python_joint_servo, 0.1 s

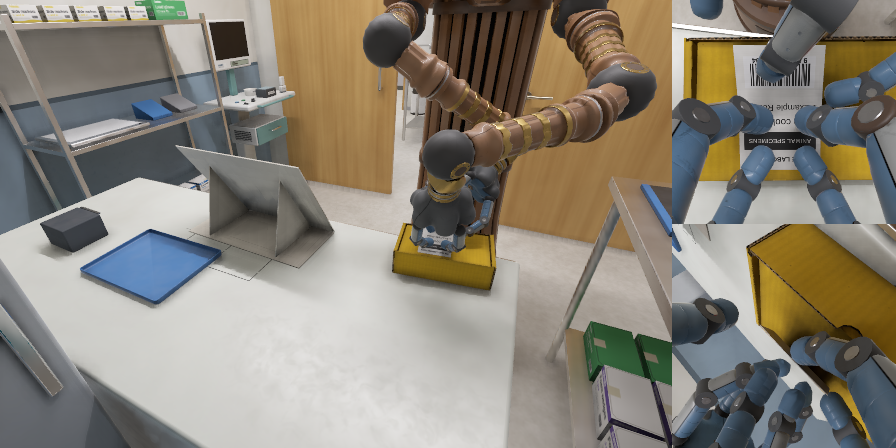R joints -3 89 -126 110 53 -109 52, 596 -11 111, 65 -51 -56, 46 85 -24, 100, tips 0 -60 179, 18 4 181, 0 60 179, -22 1 180. L joints 11 73 -86 60 96 -103 8, 673 -6 107, -50 -2 -87, -65 67 35, 31, tips 0 25 179, 25 0 179, 0 -25 179, -25 0 179. Torso joints 372. Base. Camera 1375 43 549, -78 -35 -52, -38 92 -4
right.servo_j([-0.048, 1.556, -2.207, 1.913, 0.932, -1.898, 0.901])
right.gripper.move(0.100)
right.move_thumb(0.000, -0.060, 0.179)
right.move_index(0.018, 0.004, 0.181)
right.move_middle(0.000, 0.060, 0.179)
right.move_ring(-0.022, 0.001, 0.180)
left.servo_j([0.193, 1.268, -1.506, 1.041, 1.683, -1.792, 0.143])
left.gripper.move(0.031)
left.move_thumb(0.000, 0.025, 0.179)
left.move_index(0.025, 0.000, 0.179)
left.move_middle(0.000, -0.025, 0.179)
left.move_ring(-0.025, 0.000, 0.179)
torso.move(0.372)
base.move(0.000, 0.000, 0.000)

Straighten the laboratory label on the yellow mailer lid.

right.servo_j([-0.049, 1.553, -2.208, 1.910, 0.930, -1.897, 0.901])
right.gripper.move(0.099)
right.move_thumb(0.000, -0.059, 0.179)
right.move_index(0.018, 0.003, 0.182)
right.move_ring(-0.023, 0.001, 0.180)
left.servo_j([0.180, 1.252, -1.504, 1.008, 1.689, -1.801, 0.125])
left.gripper.move(0.030)
left.move_thumb(0.000, 0.026, 0.179)
